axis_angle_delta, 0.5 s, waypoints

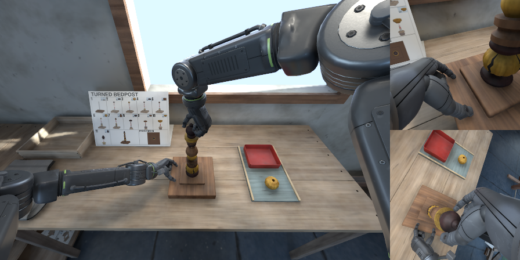R 517 9 1086, 15 46 -87, -25 -84 -49, 32, tips 13 9 104, 13 70 106, 6 37 62, -8 34 55, -18 33 50. L 522 94 825, -2 -58 -82, -100 4 0, 42, tips 15 -1 105, 14 -76 106, 5 -36 61, -8 -34 55, -18 -33 49. Base. Head 0 42. Camera 137 1 1432, 74 0 -67, 0 -100 0

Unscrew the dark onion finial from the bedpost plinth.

right position: 0.2 0.0 0.0; rotation: -0.01 0.02 1.00 2.1; gripper: 0.7; thumb: 0.0 0.5 0.0; index: 0.0 -1.4 0.0; middle: 0.0 0.0 -0.1; ring: 0.0 0.0 0.0; little: 0.0 0.0 -0.1
left position: 0.0 0.0 -0.2; rotation: 0.59 0.79 0.17 0.2; gripper: 4.4; thumb: -0.2 0.1 0.0; index: -0.1 -0.1 -0.1; middle: 0.0 0.0 0.0; ring: 0.0 0.0 0.0; little: 0.0 0.0 0.0
base: 0.0 0.0 0.0
head: -0.2 0.0
